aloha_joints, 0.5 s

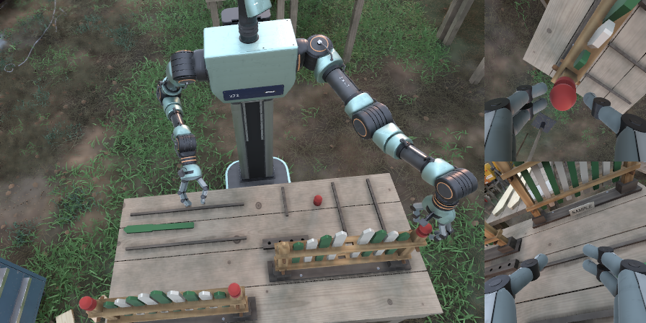R joints -38 25 136 2 -40 130, 419 -271 186, 84 6 -54, -10 -96 -27, 46, tips 0 -32 145, 12 31 146, -12 31 146. L joints 73 23 34 6 -103 9, 667 485 334, 6 4 -100, -87 -49 -8, 48, tips 0 33 145, 12 -32 146, -12 -32 146. Torso joints 752. Base. Camera 1030 -41 1323, -56 -2 -82, 7 99 -8
[1.269, 0.405, 0.585, 0.102, -1.800, 0.161, 0.38, 0.000, 0.033, 0.145, 0.012, -0.032, 0.146, -0.012, -0.032, 0.146, -0.659, 0.434, 2.371, 0.028, -0.691, 2.266, 0.37, 0.000, -0.032, 0.145, 0.012, 0.031, 0.146, -0.012, 0.031, 0.146, 0.752, 0.000, 0.000, 0.000]

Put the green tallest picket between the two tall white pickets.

[1.279, 0.399, 0.713, 0.072, -1.862, 0.155, 0.38, 0.000, 0.033, 0.145, 0.012, -0.032, 0.146, -0.012, -0.033, 0.146, -0.331, 0.639, 2.128, 0.317, -1.192, 2.606, 0.37, 0.000, -0.032, 0.145, 0.012, 0.032, 0.146, -0.012, 0.031, 0.146, 0.752, 0.000, 0.000, 0.000]
